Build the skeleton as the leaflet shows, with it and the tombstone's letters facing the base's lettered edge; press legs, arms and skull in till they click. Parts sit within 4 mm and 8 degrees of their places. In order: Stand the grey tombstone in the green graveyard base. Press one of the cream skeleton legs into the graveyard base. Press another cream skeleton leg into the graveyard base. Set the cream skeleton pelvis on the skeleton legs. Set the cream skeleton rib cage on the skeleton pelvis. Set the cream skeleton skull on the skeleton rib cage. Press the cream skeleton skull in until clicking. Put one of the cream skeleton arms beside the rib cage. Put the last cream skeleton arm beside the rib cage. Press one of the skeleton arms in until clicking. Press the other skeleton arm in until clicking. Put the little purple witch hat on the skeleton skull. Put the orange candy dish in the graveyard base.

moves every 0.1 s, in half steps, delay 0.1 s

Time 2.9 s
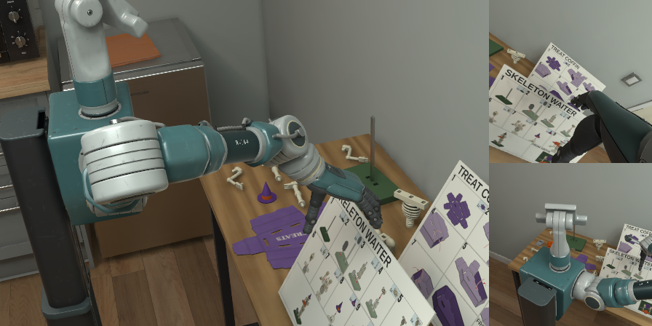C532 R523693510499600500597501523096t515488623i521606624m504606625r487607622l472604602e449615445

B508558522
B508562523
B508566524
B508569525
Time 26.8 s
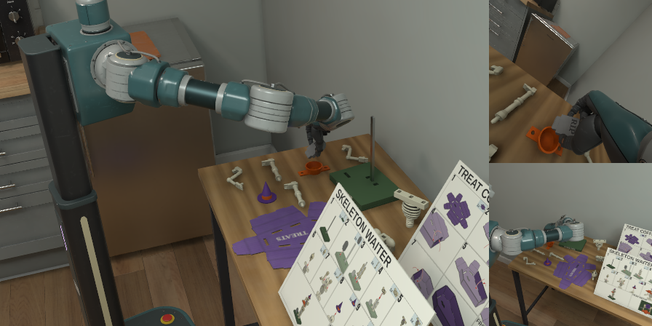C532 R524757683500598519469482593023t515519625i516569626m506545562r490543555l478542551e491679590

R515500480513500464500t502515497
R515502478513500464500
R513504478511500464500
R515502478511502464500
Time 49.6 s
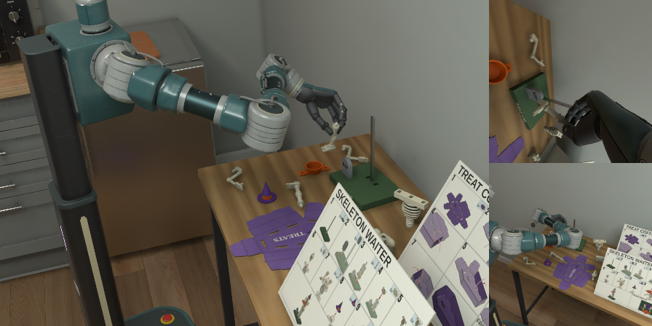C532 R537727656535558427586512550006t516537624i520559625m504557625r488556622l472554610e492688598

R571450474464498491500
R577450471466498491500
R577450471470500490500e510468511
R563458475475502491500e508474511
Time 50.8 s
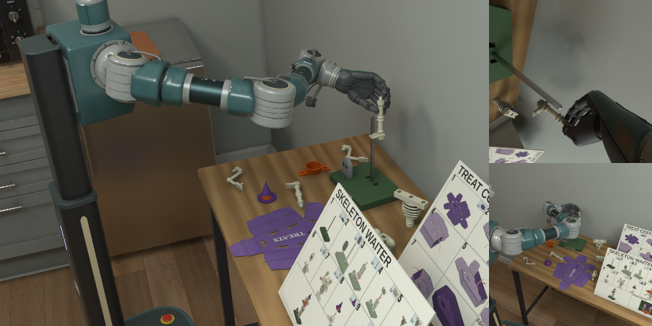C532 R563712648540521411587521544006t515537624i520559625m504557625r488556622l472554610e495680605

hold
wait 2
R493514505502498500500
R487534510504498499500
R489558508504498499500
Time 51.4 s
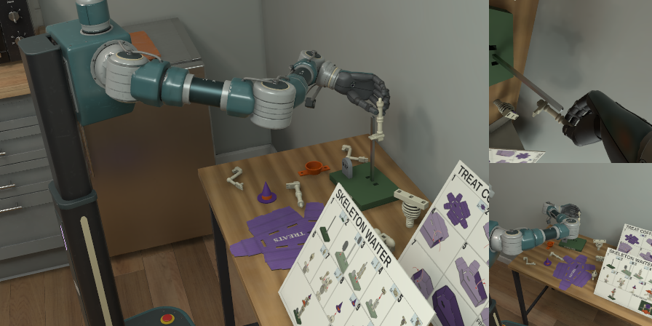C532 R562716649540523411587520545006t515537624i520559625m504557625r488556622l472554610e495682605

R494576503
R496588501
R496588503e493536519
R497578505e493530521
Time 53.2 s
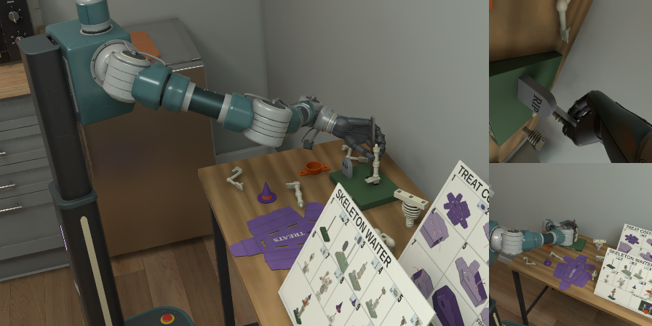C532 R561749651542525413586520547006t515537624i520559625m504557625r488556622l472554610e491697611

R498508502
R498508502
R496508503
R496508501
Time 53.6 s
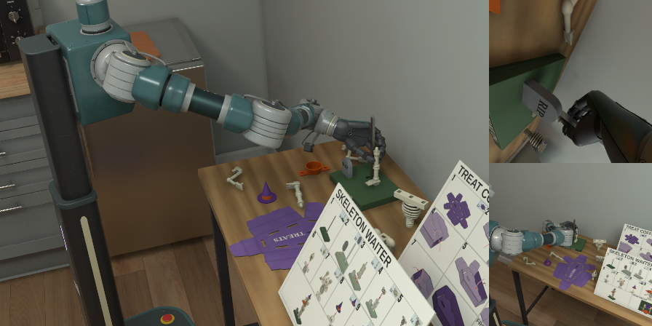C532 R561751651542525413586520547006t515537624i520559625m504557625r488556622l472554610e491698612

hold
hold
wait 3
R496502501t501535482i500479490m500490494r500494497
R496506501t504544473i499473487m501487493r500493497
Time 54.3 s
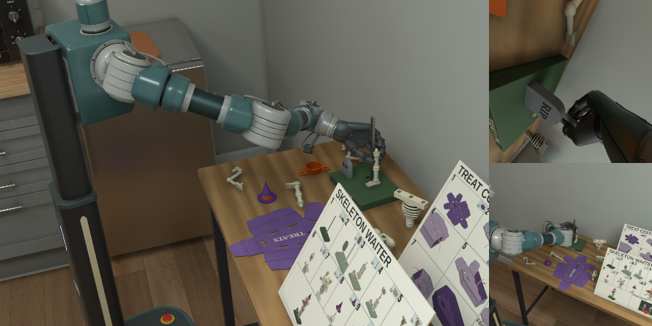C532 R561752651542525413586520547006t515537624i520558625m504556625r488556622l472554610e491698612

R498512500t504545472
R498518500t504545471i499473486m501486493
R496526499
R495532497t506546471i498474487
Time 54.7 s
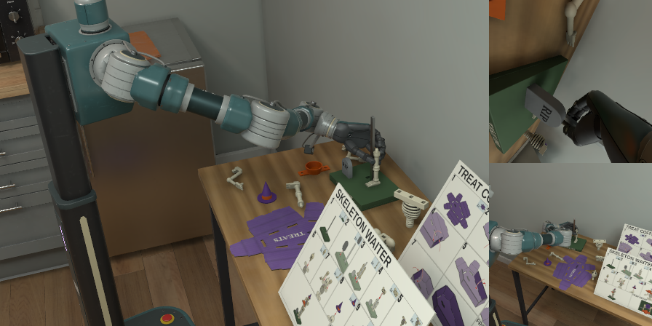C532 R561752652543524413586519547005t513537624i520557625m503556625r486556622l472554610e490699614

R495530497t510547469i499474487m501487493r502492497
hold
R495518497
R496508499
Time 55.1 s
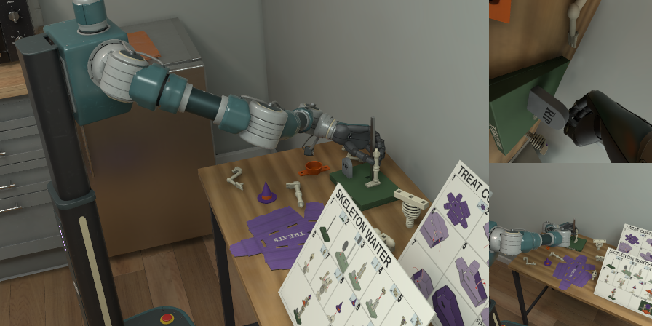C532 R561753652543524413586518547005t512537624i520557625m502555624r487556622l472554610e490700614

R496502499
R498498498
R498496498
R498494498
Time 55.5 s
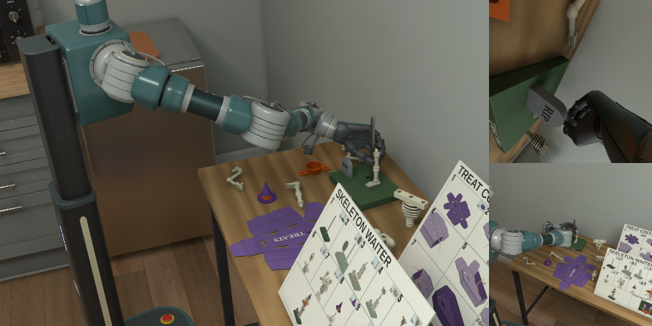C532 R561752652542525413586520547004t514537624i520557625m502555624r487556622l472554610e490699613

R498494498
hold
hold
hold
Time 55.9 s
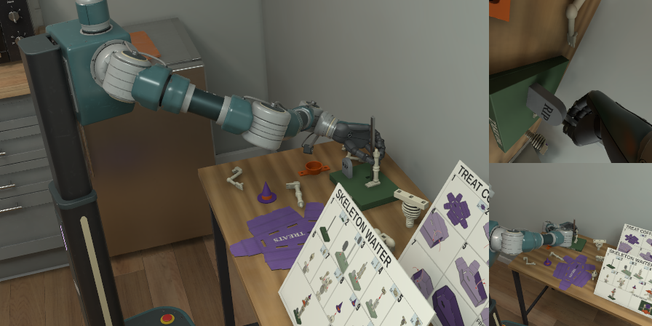C532 R560752652542525413586520548002t516539623i521557625m502556625r487556622l472554610e490699612

Rt506544471i499474486m503487493r501492496
Rt503540474i499474486m503485492r501491496l500498500
hold
hold
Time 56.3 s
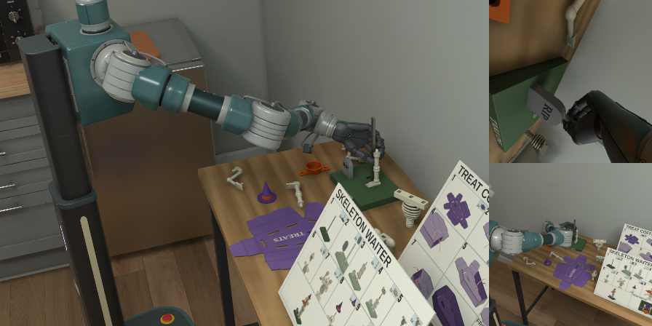C532 R560752652542525413586520548000t517543622i520555625m501555624r487556622l472553610e490699612

R499498496
R498500498t501532482i499480491m503487494r501493497
R498500498t500512495i500493497m502496498r501498499
Rt500499500i499501500m500501500r500501500l500501500
Rt499499500i499502500m500502500r500502500l500502500
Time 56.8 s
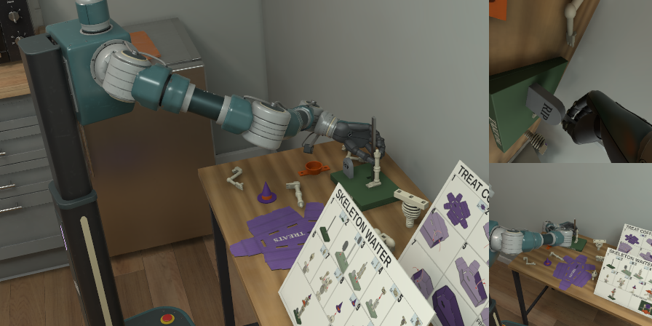C532 R561752652542525413586520547000t518542623i521556625m501555625r487556622l472553610e490699613

Rt499499500i499502500m499502500r500502500l500503500
Rt500498500i500502500m500502500r500503500l500503500
Rt500493500i500506500m500506500r500507500l500507500
Rt499487501i500511500m500509500r500506499l500511500
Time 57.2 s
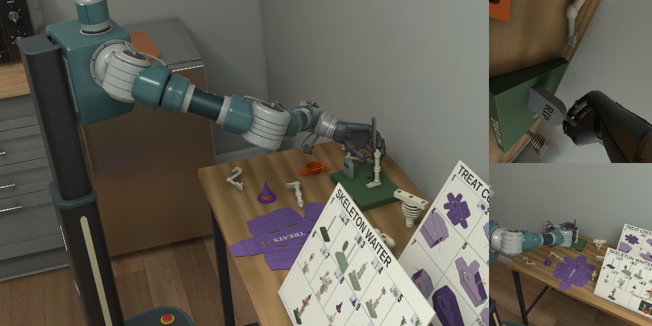C532 R560752651542525413586520547004t517540623i520559625m501558625r487559622l472556610e490699612

Rt498485501i501508500m502507500r500507500
Rt498492501i501503500r501504500l500508500
R495496505t499498501m502501501l501504500
R487492522e505496518
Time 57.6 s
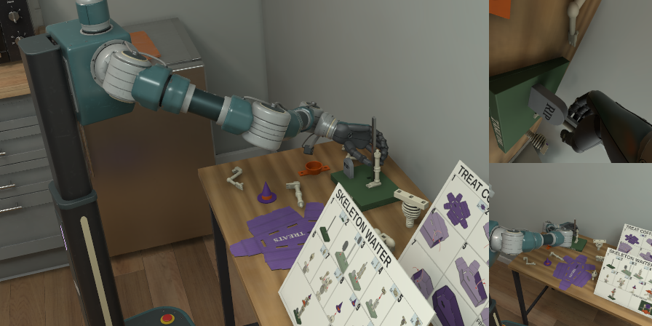C532 R561752651542525413586520547025t515526624i521567625m503566625r487566622l472567610e490699612

R479488539m501500500e504496530
R478486546
R481486537
R487492522
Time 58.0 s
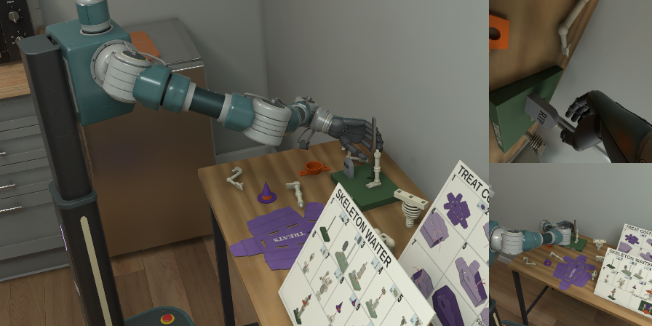C532 R557750659542525413586520547024t515527625i521566625m504566625r488567622l473568610e491698618

hold
hold
hold
hold
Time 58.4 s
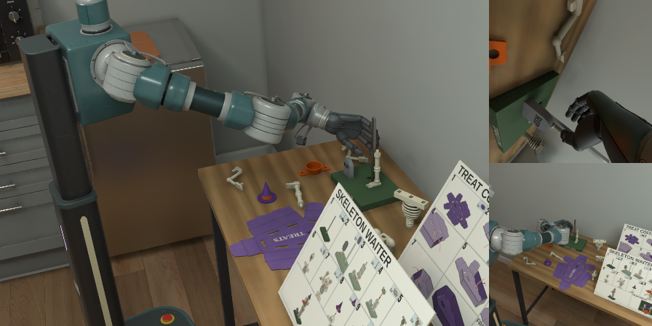C532 R556750660542525413586520547024t515527625i521566625m504566625r488567622l473568610e491699619

Rt500496501i500506502m500503501r500499499
Rt500484502i501519503m500513502r501488493l501495498
Rt500471500i502529501m501527502r501477476l505479488
Rt500467498i502529498m502534500r502475457l507470468
Rt500475496i502522496m502528498r500487457l505478458
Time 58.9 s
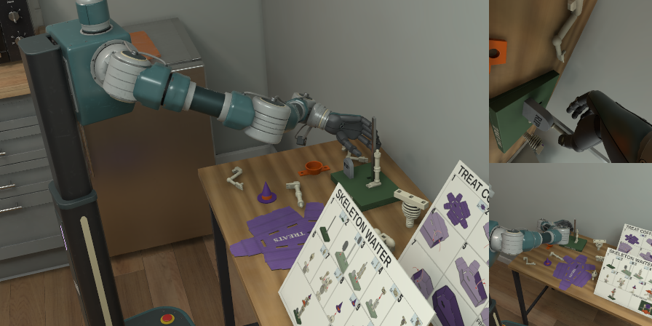C532 R556750660542525413586520547065t515507626i523590628m504585628r490548606l476554603e491699619

Rr501497471l501492465
Rr501501487
Rt500499500i500501500l500500495
Rt500499500l501500498
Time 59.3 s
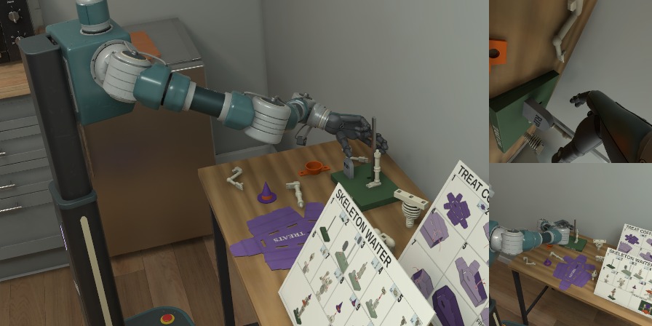C532 R556750660542525413586520547096t515489623i524606624m506606625r490540567l478539562e491699619

R496498501t500508501i500494501m500498500r500500499l500500498
R488496498506506501500t500514501i500488501m500492500l500501498
R477492493514510502500i500488501m500488500
R464490489523516503500t500512500i500488500m500488500
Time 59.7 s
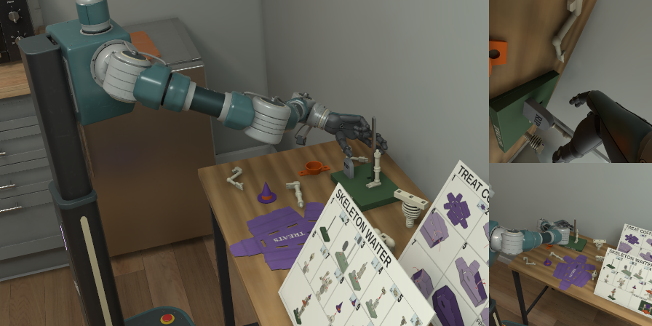C532 R555750660540528413587519546086t515498624i524597625m506602625r490540566l478539560e491699617

R458490486529518504500t500513500i500488500m501488500
R453490484531520506500t500514500i500489500m501488500
R453490484531522506500t500514500i500488500m500488500
R453492484531520504500t500512500i500488500m500488500
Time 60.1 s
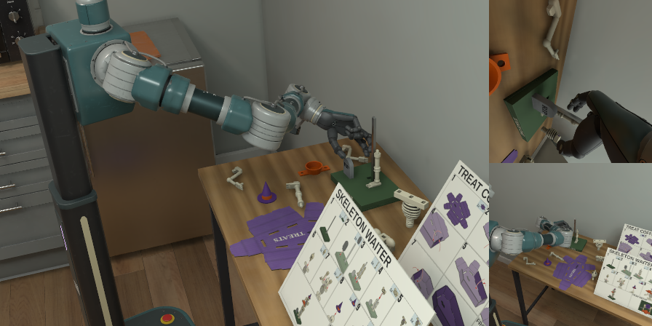C532 R546748657527547416592513537056t515513624i524583625m507586625r490540566l478539560e490699610

R455496484531518504500t500509500i500488500m500488500e494500460
R457498484533518503500t500507500i500494500m500488500
R457502484535518503500t500501500i500495500m500495500
R457506484535516503500t500502500m500495500
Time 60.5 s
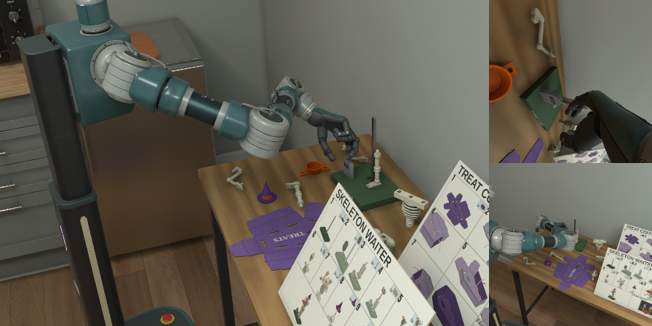C532 R536749654515567427596508527032t515524624i524570626m506571625r490540566l478539560e488700600

R460508486535512503500t501507499i499494499m500496499r500500499
R459510484535512503500t501500500i500499500m500498500r500501500
R461510481535512501500t500499500r500500501
R461510479536510501500t500498500r500500501
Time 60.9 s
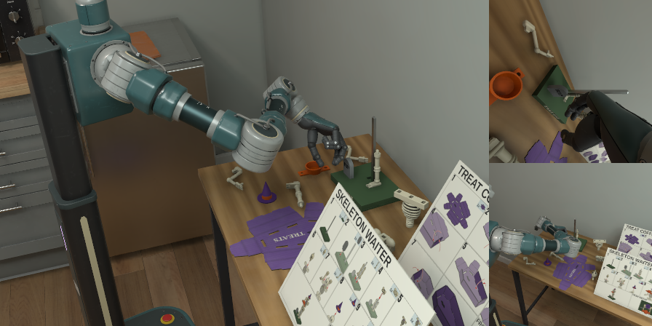C532 R528752651507584446598504519025t516527624i523566625m506568625r490540566l478539560e483702588

R463510479537508503500i500501500
R464510477537506503500
R464510475537506503500
R466512473537506503500
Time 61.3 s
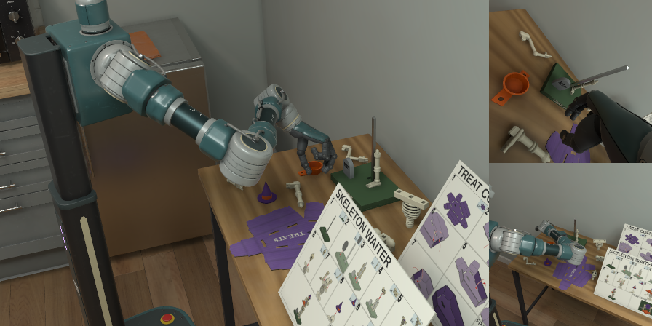C532 R520754647503596471599501514027t516526624i524568625m506568625r490540566l478539560e476699573

R466512473537506503500
R466512474537504503500
R468510476535504503500
R473512480531504502500
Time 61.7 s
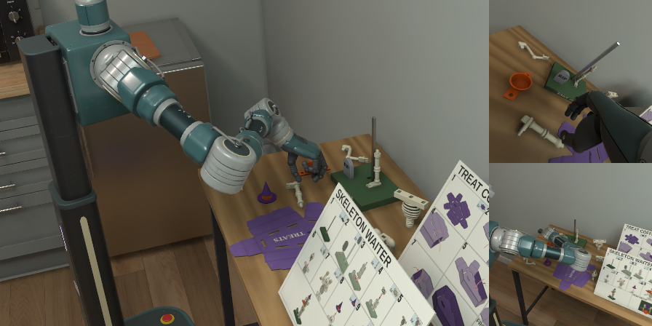C532 R513758642500600498599500510027t516526624i524568625m506568625r490540566l478539560e467691559

R478516485523502503500
R485522494514500502500
R494522499
R496518501502500500500
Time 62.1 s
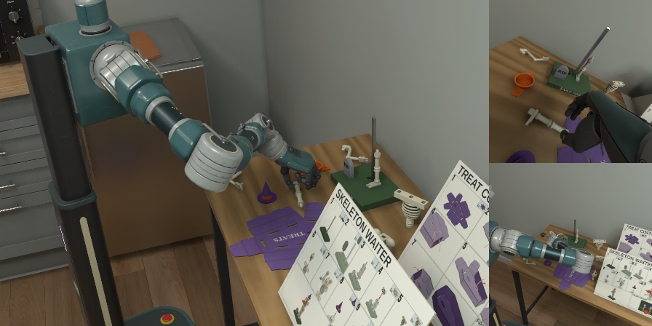C532 R509761640498599513600500509027t516526624i524568625m506568625r490540566l478539560e463688555

R496512503
R498506502
R498502500
hold
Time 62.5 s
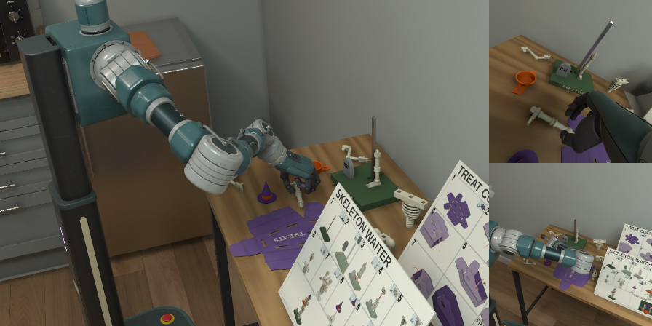C532 R509764640498599513600500509027t516526624i524568625m506568625r490540566l478539560e463689555

hold
hold
R497510505500502500500
R497520505
R497524507e505508507
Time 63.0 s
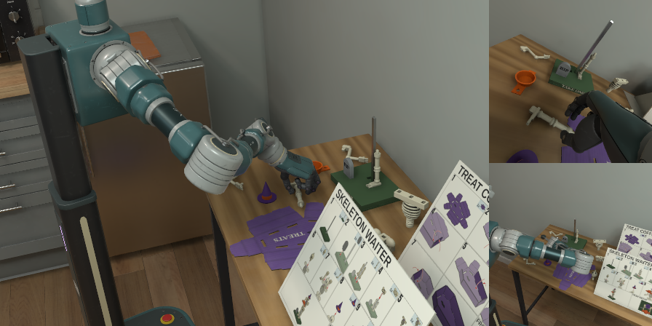C532 R509765640498599513600501508027t516526624i524568625m506568625r490540566l478539560e463690556

R497522505
R497520505
R496518503
R498510502
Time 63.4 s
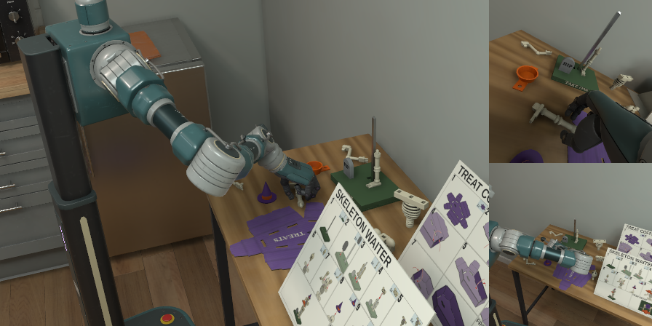C532 R509770641498599513600501508027t516526624i524568625m506568625r490540566l478539560e464692557

hold
hold
Rt499501500i500497500m500498500
Rt499503500i500495500m500496500
Ri500495500
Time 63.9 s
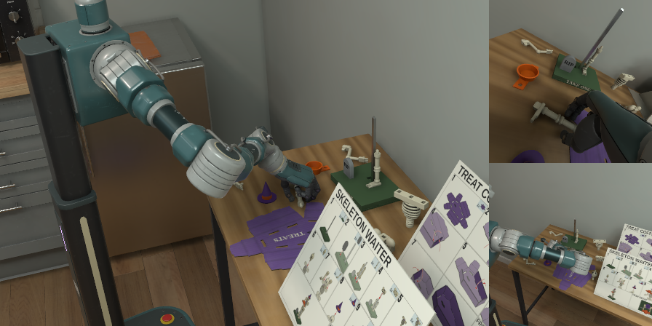C532 R509771641499599513600500508024t515527624i524565625m506566625r490540566l478539560e464693558

Rt500503500i500495500m500496500
Rt500503500i500495500m500496500
Ri500495500m500496501
Rt500503501i500495500m500496501
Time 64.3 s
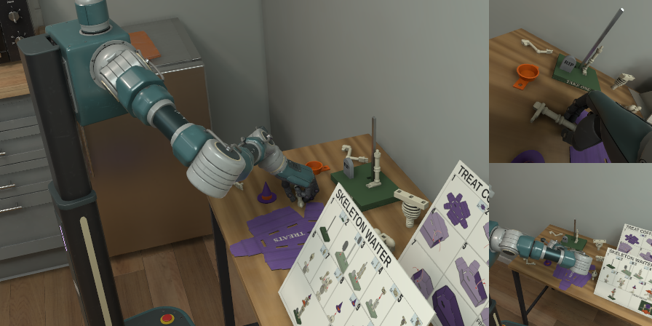C532 R509771641499599513600500508015t515530624i524559626m506561625r490540566l478539560e464693558

Rt500503501i500494500m500495501
Rt500504500i500494500m500494500
Rt500501500i500499500m500494500
Rm500494499
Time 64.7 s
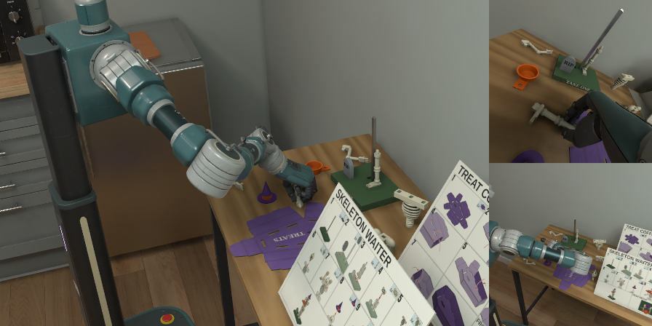C532 R509771641499599513600500508009t515532625i524555626m507556626r490540566l478539560e464692557

R496502501t501508498i499495498m500497498r500500499
Rt502518494i498490496m499494496r500500497l501500498
Rt503527490i497486495m499490494
Rt503528489i496485494m499489494r500500497l501500497
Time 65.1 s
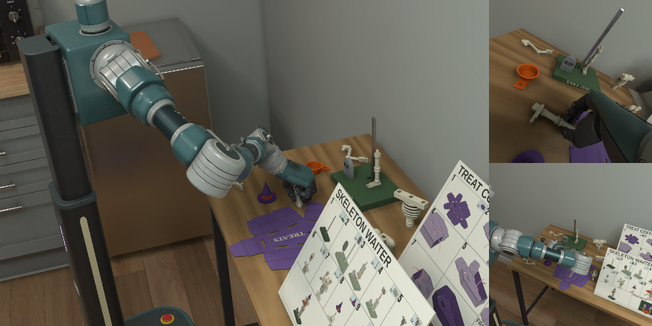C532 R509771641498599513600500508007t515533624i524555626m506555625r490540564l479539558e464693558

Rr500500497
Rr500500497l501500497
Rr500500497
hold
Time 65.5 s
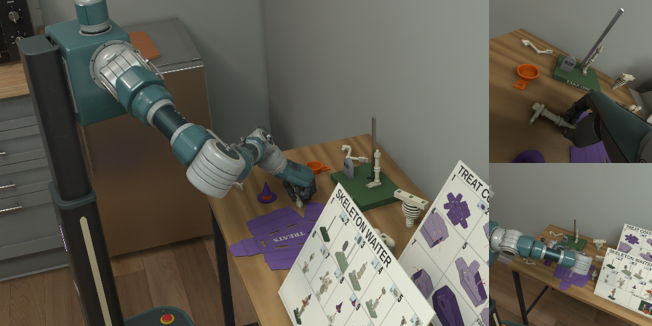C532 R509771641498599513600501508006t515534624i523555626m507555625r490540561l479539555e464693558

Rr500500497l500500498
hold
R498496500
R500474502r500501498l500501498
R505448505495500497500
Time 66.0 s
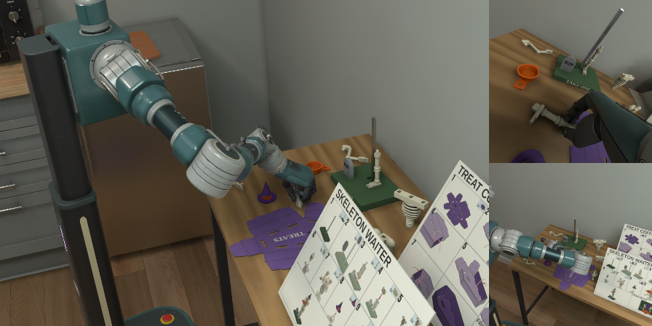C532 R509769641498599513600501508006t515534624i523554626m507555625r491540558l479540553e464692557

R516440512483498492500
R527444520472498488500r499501499l500501499
R534450525466496487500
R536456525464496485500
